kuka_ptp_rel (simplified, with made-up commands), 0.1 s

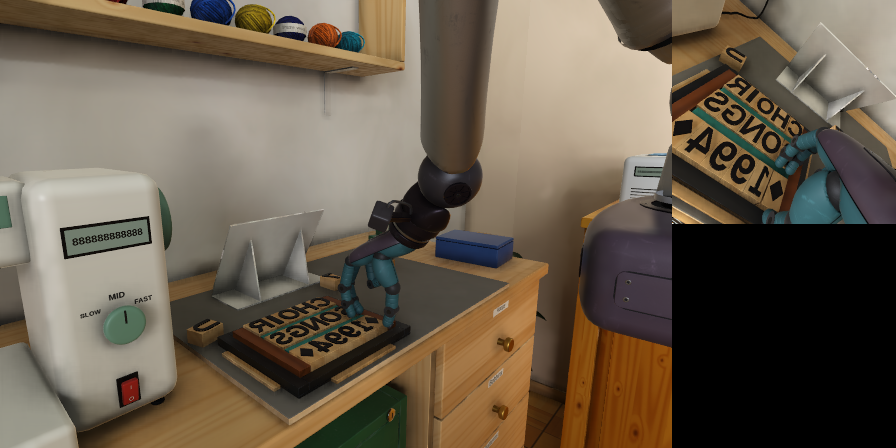R joints -52 51 -40 134 -20 -33 53, 429 78 809, 0 0 -100, 100 0 0, 46, tips 14 15 124, 24 76 126, 7 76 125, -10 43 56, -22 42 51. Torso joints 684. Base. Camera 63 521 1062, 69 -70 -20, -72 -70 -1

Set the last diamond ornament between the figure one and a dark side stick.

PTP_REL {A1 0.07, A2 0.08, A3 0.03, A4 -0.04, A5 -0.01, A6 -0.05, A7 0.00}
GRIP(47.1)
SET_index({index_x -1.0, index_y 0.0, index_z 0.0})
SET_little({little_x 0.0, little_y -0.1, little_z 1.1})
